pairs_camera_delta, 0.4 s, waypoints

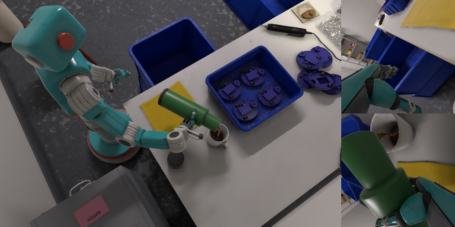R 96 1 916, 41 -88 25, 11 31 94, 63, tips 10 -5 81, 13 73 80, 3 73 82, -8 72 80, -19 70 67. L -221 -149 1085, -1 31 95, -84 51 -17, 63, tips 10 8 81, 14 -69 82, 3 -70 83, -8 -70 80, -19 -69 68. Camera 1021, 0 -31 -95

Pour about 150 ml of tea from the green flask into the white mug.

R: position x=+1 y=+0 z=-2 rotation rx=+1.0 ry=-1.0 rz=+0.3 grip=-10 thumb thumb_x=+4 thumb_y=+49 thumb_z=-11 index index_x=-1 index_y=-27 index_z=+3 middle middle_x=+0 middle_y=-23 middle_z=+0 ring ring_x=+0 ring_y=-18 ring_z=+3 little little_x=+0 little_y=-5 little_z=+3 | L: position x=+0 y=+0 z=+0
